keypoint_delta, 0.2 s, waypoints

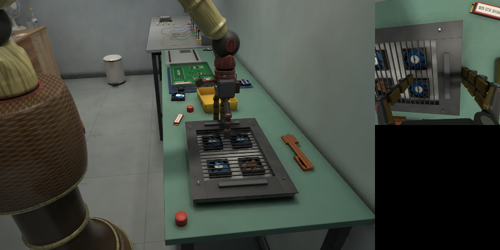R 109 462 725, 0 99 -11, -5 11 99, 128. Camera 493, -1 52 85, 100 3 0

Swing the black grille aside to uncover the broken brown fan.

R499506499
